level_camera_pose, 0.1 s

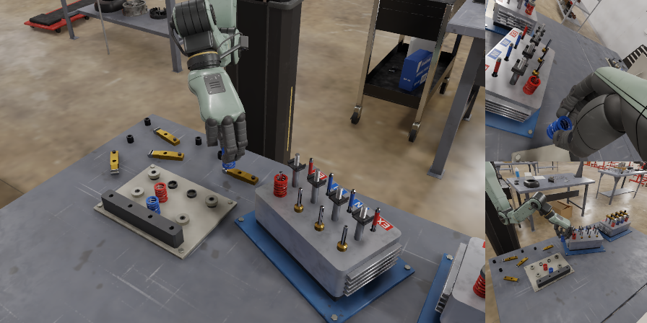R -33 516 716, 1 100 -3, 34 -3 -94, 18, tips 20 37 149, 31 75 150, 8 74 150, -13 51 67. Base. Camera 703, 0 61 79, 100 1 0
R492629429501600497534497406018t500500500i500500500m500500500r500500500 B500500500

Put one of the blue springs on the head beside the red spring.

R502626422501600497535497406003t501513496i499494498m500493497
